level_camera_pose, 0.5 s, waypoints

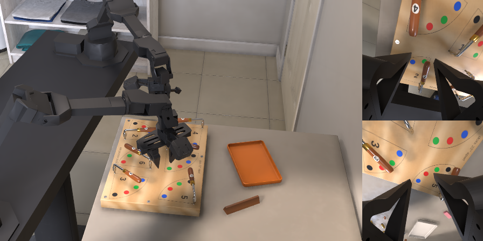R -18 944 1032, 2 100 2, 85 -3 53, 40. L -32 962 1269, 5 100 -8, 4 -9 -100, 40. Camera 1034, 2 61 79, 100 -3 0
R495736508502600502585497553040 L492741567505600492504491400040

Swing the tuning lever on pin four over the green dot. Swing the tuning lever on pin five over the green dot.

R513747509513599505598486516040 L503747574504600493510493401040
